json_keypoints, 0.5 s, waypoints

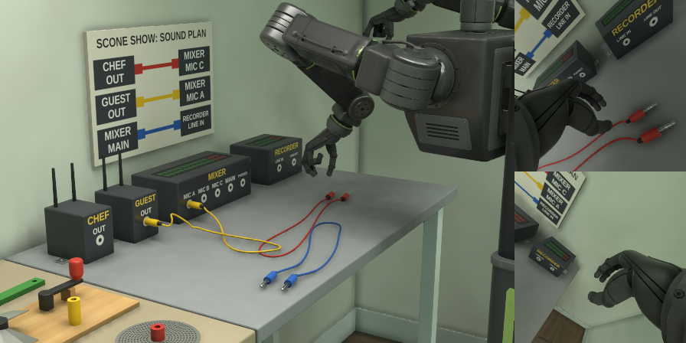R 497 -319 359, 17 3 -98, 97 17 17, 25, tips 13 21 104, 20 58 105, 6 59 105, -8 33 55, -18 33 50. L 449 -25 78, -5 -4 -100, -92 -38 6, 25, tips 12 -21 104, 20 -58 105, 5 -58 105, -8 -34 55, -17 -33 50. Base. Camera -657 1398 533, 66 -71 -25, -73 -68 -1
{"right": {"points": [476.6, -322.3, 477.0, 475.3, -322.5, 354.8, 519.2, -314.7, 362.7], "thumb": [12.6, 20.5, 104.5], "index": [19.6, 58.2, 105.2], "middle": [5.8, 58.6, 104.9], "ring": [-8.0, 33.5, 55.3], "little": [-17.7, 32.9, 50.0]}, "left": {"points": [455.1, -19.9, 197.7, 428.7, -33.6, 79.3, 470.1, -16.4, 76.6], "thumb": [12.0, -20.6, 104.4], "index": [19.6, -58.0, 105.3], "middle": [5.3, -58.1, 105.0], "ring": [-8.0, -34.1, 55.3], "little": [-17.4, -32.7, 50.4]}, "base": [0.0, 0.0, 0.000]}

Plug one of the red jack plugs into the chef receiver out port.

{"right": {"points": [476.9, -321.3, 477.1, 475.5, -321.5, 354.9, 519.7, -313.6, 362.9], "thumb": [12.6, 20.6, 104.5], "index": [19.6, 58.1, 105.2], "middle": [5.8, 58.5, 104.8], "ring": [-8.6, 34.2, 55.4], "little": [-17.6, 32.9, 50.1]}, "left": {"points": [446.1, -51.3, 165.7, 426.2, -62.1, 45.7, 468.5, -46.8, 45.8], "thumb": [12.1, -20.7, 104.4], "index": [19.6, -57.9, 105.3], "middle": [5.3, -58.3, 105.0], "little": [-17.2, -32.7, 50.5]}, "base": [-0.1, 0.0, 0.000]}
